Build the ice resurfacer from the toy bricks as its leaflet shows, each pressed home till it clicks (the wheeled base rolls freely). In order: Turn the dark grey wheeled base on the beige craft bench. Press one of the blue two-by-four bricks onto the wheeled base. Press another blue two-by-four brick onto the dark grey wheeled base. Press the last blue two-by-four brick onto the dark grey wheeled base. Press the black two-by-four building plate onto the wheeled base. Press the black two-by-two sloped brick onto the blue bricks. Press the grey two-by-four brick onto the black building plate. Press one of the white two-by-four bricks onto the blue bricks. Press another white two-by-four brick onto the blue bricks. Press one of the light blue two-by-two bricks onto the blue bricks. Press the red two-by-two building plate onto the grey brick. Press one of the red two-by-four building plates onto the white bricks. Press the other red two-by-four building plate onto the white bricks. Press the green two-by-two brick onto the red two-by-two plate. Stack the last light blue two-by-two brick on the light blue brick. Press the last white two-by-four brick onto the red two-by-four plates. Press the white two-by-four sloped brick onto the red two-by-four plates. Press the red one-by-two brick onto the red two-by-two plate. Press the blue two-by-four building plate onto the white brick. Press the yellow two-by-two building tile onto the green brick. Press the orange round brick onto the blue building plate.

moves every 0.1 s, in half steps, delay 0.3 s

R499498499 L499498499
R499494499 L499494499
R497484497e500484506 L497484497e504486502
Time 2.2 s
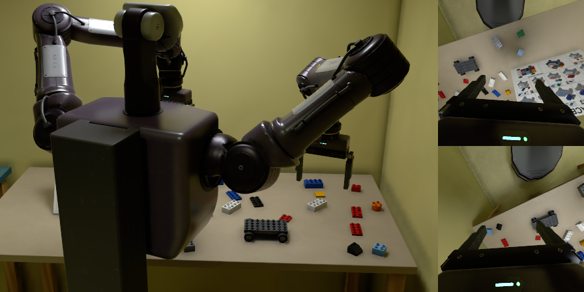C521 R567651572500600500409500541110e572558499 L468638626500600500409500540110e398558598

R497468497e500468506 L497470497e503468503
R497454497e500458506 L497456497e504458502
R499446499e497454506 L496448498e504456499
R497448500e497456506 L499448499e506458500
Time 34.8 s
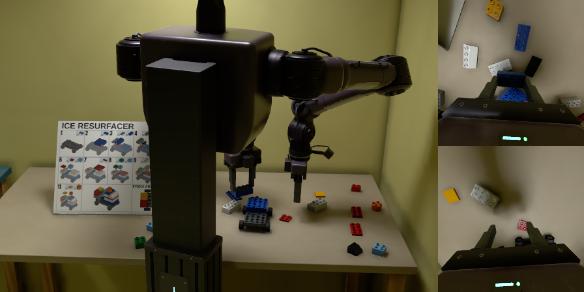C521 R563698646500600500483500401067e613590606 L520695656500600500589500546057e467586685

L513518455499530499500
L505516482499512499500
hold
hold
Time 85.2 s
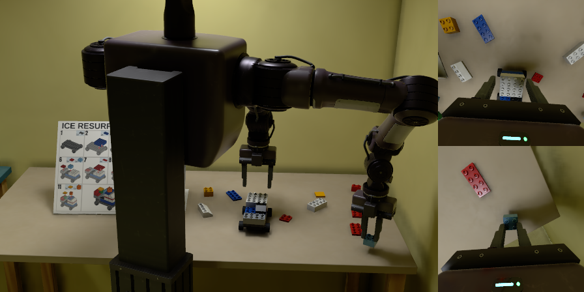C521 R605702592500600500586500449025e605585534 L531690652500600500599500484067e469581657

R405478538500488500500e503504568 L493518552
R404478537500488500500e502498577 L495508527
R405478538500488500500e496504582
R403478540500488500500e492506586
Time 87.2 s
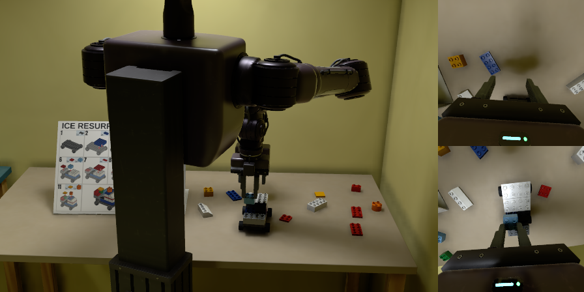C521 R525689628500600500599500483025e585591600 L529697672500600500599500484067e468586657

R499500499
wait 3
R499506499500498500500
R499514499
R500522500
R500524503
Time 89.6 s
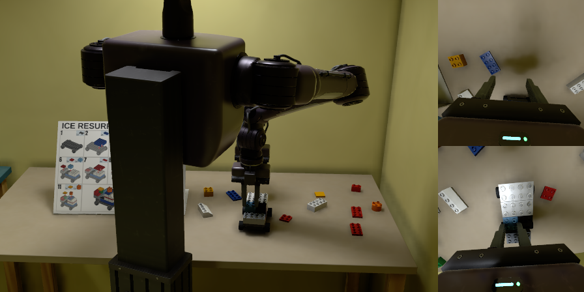C521 R525696629500600501599500485025e585595600 L529697672500600500599500484067e468586657

hold
hold
hold
hold
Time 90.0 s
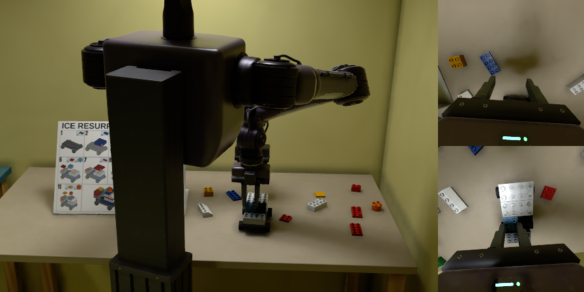C521 R525696629500600500599500485025e585595600 L529698672500600500599500484067e468586657

R499498499500500500510
hold
hold
hold
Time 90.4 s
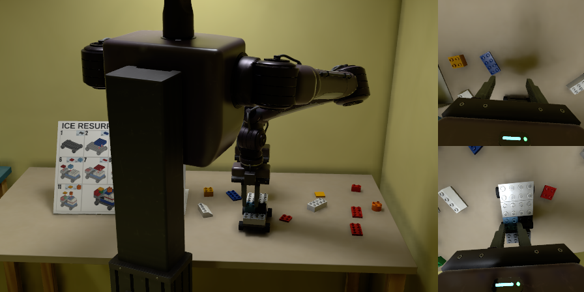C521 R525696628500600500599500485025e585595600 L529697672500600500599500484067e468586657

hold
R497498500
hold
R499494499 L499498499497496500460
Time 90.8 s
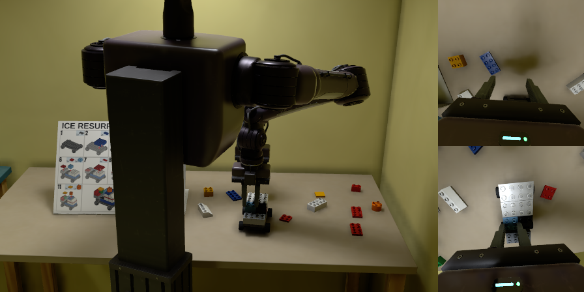C521 R525696628500600500599500485025e585595600 L529697672500600500599500484067e468586657

R503470500 L506496495487476501460
R511450506500494500495 L517492489476454500460
R543470520500466500500 L525488486468438497460
R579500536500434500500 L528486483465428494460
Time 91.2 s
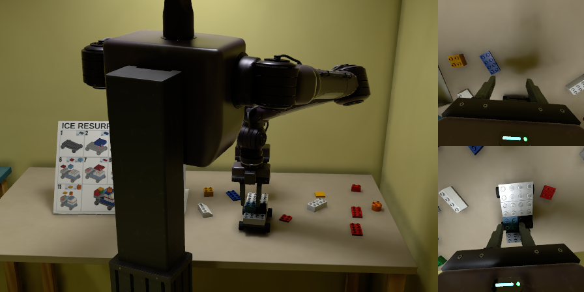C521 R525696628500600500599500485035e585595600 L529697672500600499599500486067e468586657

R598522545500420500500e521472478 L528486483465424489468
R604532549500416500500 L529486481465424483500
R604534549500416500500 L526484484467424476500
R597534544501422499500 L522480483473426473500
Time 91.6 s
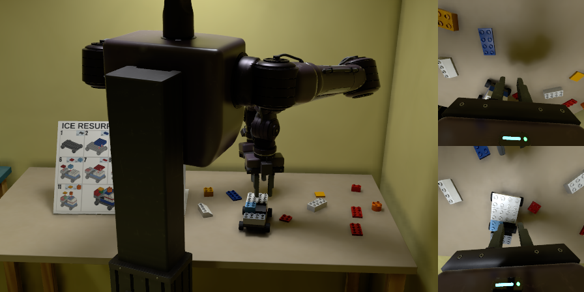C521 R538691634500600500598500518030e590589596 L536695669510596475593500537018e469593655

R569536531501442499500 L520472468483442478500
R539534519501464499500 L518464451489464483500
R515522505500484500500e493516507 L507466445495482491500
Re497514503 L494476452
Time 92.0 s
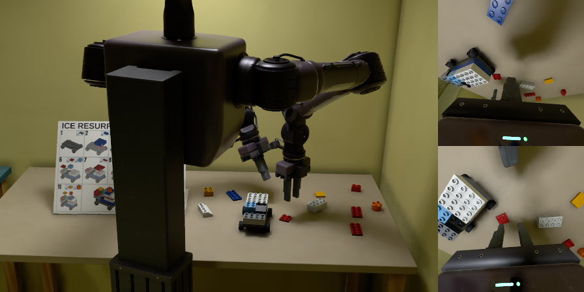C521 R561699645500600500571500570030e592585593 L542691666542585469559500581000e449603662

L491488470
R499498499501500499500
hold
hold
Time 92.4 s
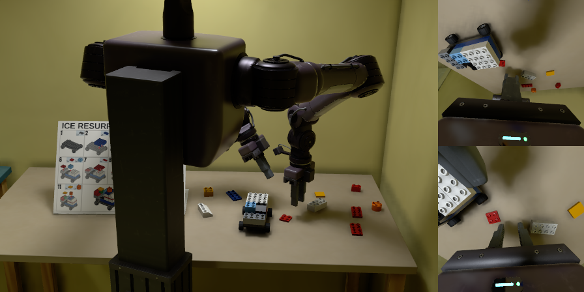C521 R564703646500600500563500578030e591587594 L543685655550582472548500588000e437608663

L499498499 B499500502
B492494511
B481485527
R497496494 L498496491501500499500 B470476542
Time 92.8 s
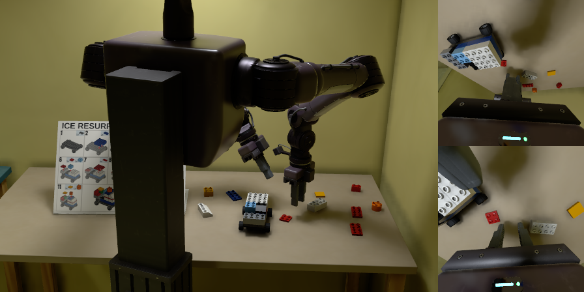C521 R564703646500600500563500578030e591587594 L543685655550582472549500587000e436608663

L499494487 B464472549
B466474545
B475481533
B489491516
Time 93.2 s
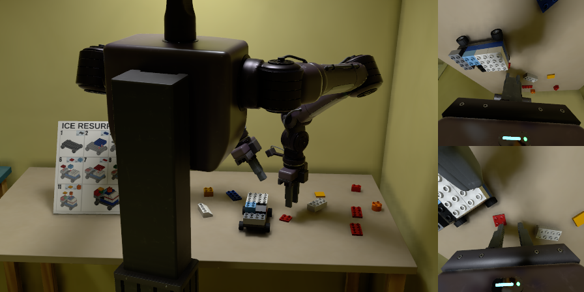C521 R558703644500600500555500583030e591587594 L536685650553582477540500592000e430608651

hold
hold
hold
hold
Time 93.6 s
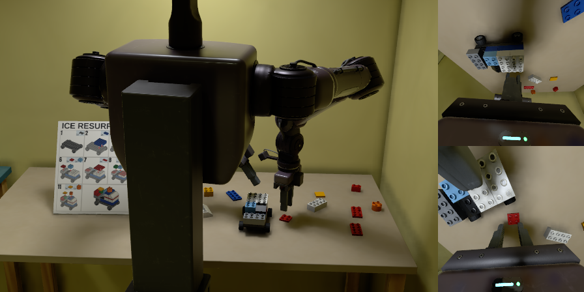C521 R554703638500600501548499587030e589588592 L532685642554582482532499595000e425609632

hold
hold
hold
hold
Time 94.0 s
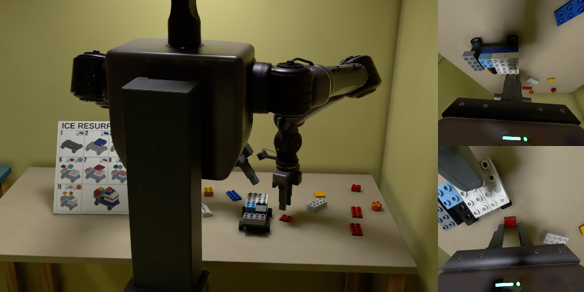C521 R553704640500600500548500587030e589587593 L531685645555582481532500595000e425608634

hold
R500520497
R502538496
R502540496
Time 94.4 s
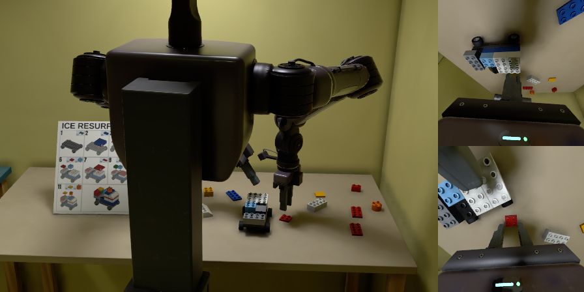C521 R554703639500600500549500587030e589587592 L531685644554582481532500595000e425609633

R500532500
R499518499500502500500
hold
hold
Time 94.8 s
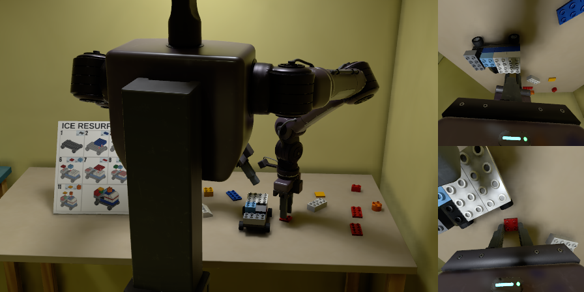C521 R554711639500600500548500587030e588591593 L531685644554582481532500595000e425608633

R499500499500500500471
hold
hold
hold
hold
